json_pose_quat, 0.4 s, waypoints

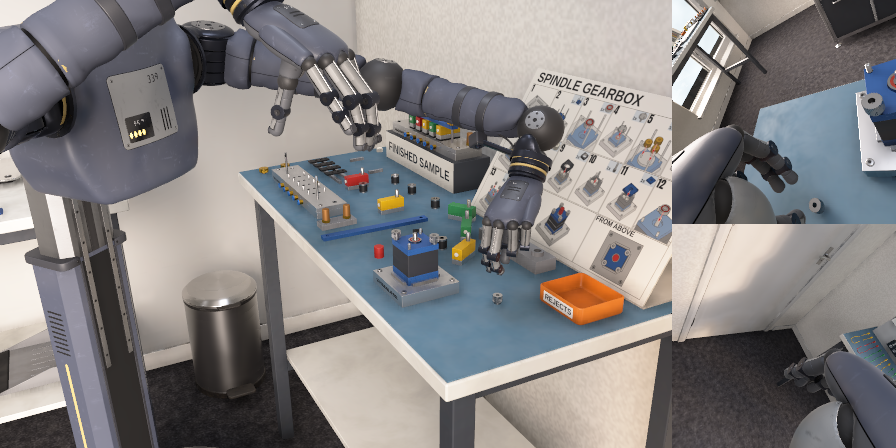R 559 -183 383, 0 0 -100, 100 0 0, 96, tips 15 -12 123, 21 106 124, 4 106 125, -13 107 122, -28 104 102. L 647 199 76, 0 0 -100, 12 99 0, 23, tips 15 -28 124, 24 -65 126, 6 -66 126, -10 -41 65, -21 -39 60. Base. Camera 939 -806 575, -47 80 -38, 87 49 -5
{"right": {"position": [0.559, -0.183, 0.383], "rotation": [0.000, -0.707, -0.707, 0.000], "gripper": 0.096, "thumb": [0.015, -0.012, 0.123], "index": [0.021, 0.106, 0.124], "middle": [0.004, 0.106, 0.125], "ring": [-0.013, 0.107, 0.122], "little": [-0.028, 0.104, 0.102]}, "left": {"position": [0.647, 0.199, 0.076], "rotation": [0.001, 0.063, 0.998, 0.001], "gripper": 0.023, "thumb": [0.015, -0.028, 0.124], "index": [0.024, -0.065, 0.126], "middle": [0.006, -0.066, 0.126], "ring": [-0.010, -0.041, 0.065], "little": [-0.021, -0.039, 0.060]}, "base": [0.000, 0.000, 0.000]}

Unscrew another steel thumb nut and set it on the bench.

{"left": {"position": [0.616, 0.197, 0.126], "rotation": [-0.002, 0.387, 0.922, -0.002], "index": [0.024, -0.066, 0.126], "middle": [0.006, -0.067, 0.126], "ring": [-0.010, -0.041, 0.066]}}
